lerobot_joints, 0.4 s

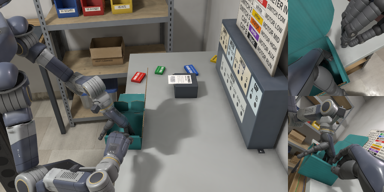R joints 84 34 -44 84 109 -103 -73, 398 -321 893, 32 63 -71, 32 63 71, 0, tips 16 44 124, 21 67 125, 4 51 125, -12 51 121, -28 53 109. L joints -33 52 -38 73 19 -89 58, 390 -246 832, -28 -18 -94, -92 31 22, 96, tips 15 15 122, 20 -101 126, 4 -102 125, -13 -98 122, -27 -95 107. Torso joints 485. Base. Camera 340 -991 1614, 18 77 -61, 96 -26 -4
{"right_j1.pos": 84.1, "right_j2.pos": 33.9, "right_j3.pos": -43.8, "right_j4.pos": 84.2, "right_j5.pos": 109.4, "right_j6.pos": -102.5, "right_j7.pos": -72.9, "right_grip.pos": 0, "right_thumb_x.pos": 15.9, "right_thumb_y.pos": 43.7, "right_thumb_z.pos": 124.0, "right_index_x.pos": 20.8, "right_index_y.pos": 66.7, "right_index_z.pos": 125.5, "right_middle_x.pos": 4.3, "right_middle_y.pos": 50.5, "right_middle_z.pos": 125.0, "right_ring_x.pos": -12.5, "right_ring_y.pos": 50.6, "right_ring_z.pos": 121.4, "right_little_x.pos": -27.5, "right_little_y.pos": 53.0, "right_little_z.pos": 108.8, "left_j1.pos": -32.7, "left_j2.pos": 52.1, "left_j3.pos": -37.8, "left_j4.pos": 72.8, "left_j5.pos": 19.4, "left_j6.pos": -89.4, "left_j7.pos": 57.7, "left_grip.pos": 100, "left_thumb_x.pos": 14.8, "left_thumb_y.pos": 14.7, "left_thumb_z.pos": 122.1, "left_index_x.pos": 19.9, "left_index_y.pos": -101.2, "left_index_z.pos": 125.7, "left_middle_x.pos": 3.5, "left_middle_y.pos": -102.2, "left_middle_z.pos": 124.7, "left_ring_x.pos": -12.6, "left_ring_y.pos": -98.0, "left_ring_z.pos": 121.5, "left_little_x.pos": -27.0, "left_little_y.pos": -94.8, "left_little_z.pos": 107.0, "t1.pos": 484.8, "forward.pos": 0.0, "left.pos": 0.0, "turn_left.pos": 0.0}

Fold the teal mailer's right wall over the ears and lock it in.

{"right_j1.pos": 82.4, "right_j2.pos": 30.9, "right_j3.pos": -44.7, "right_j4.pos": 87.2, "right_j5.pos": 107.1, "right_j6.pos": -99.6, "right_j7.pos": -72.0, "right_grip.pos": 0, "right_thumb_x.pos": 15.1, "right_thumb_y.pos": 43.7, "right_thumb_z.pos": 124.5, "right_index_x.pos": 20.7, "right_index_y.pos": 58.1, "right_index_z.pos": 125.5, "right_middle_x.pos": 4.1, "right_middle_y.pos": 50.9, "right_middle_z.pos": 125.3, "right_ring_x.pos": -12.5, "right_ring_y.pos": 50.5, "right_ring_z.pos": 121.4, "right_little_x.pos": -27.9, "right_little_y.pos": 53.6, "right_little_z.pos": 109.4, "left_j1.pos": -33.0, "left_j2.pos": 51.9, "left_j3.pos": -37.6, "left_j4.pos": 71.5, "left_j5.pos": 20.2, "left_j6.pos": -88.9, "left_j7.pos": 57.4, "left_grip.pos": 100, "left_thumb_x.pos": 14.9, "left_thumb_y.pos": 10.9, "left_thumb_z.pos": 123.4, "left_index_x.pos": 21.4, "left_index_y.pos": -102.9, "left_index_z.pos": 125.5, "left_middle_x.pos": 3.8, "left_middle_y.pos": -101.9, "left_middle_z.pos": 125.6, "left_ring_x.pos": -12.6, "left_ring_y.pos": -98.6, "left_ring_z.pos": 121.5, "left_little_x.pos": -27.8, "left_little_y.pos": -97.9, "left_little_z.pos": 105.1, "t1.pos": 484.3, "forward.pos": 0.0, "left.pos": 0.1, "turn_left.pos": 0.0}
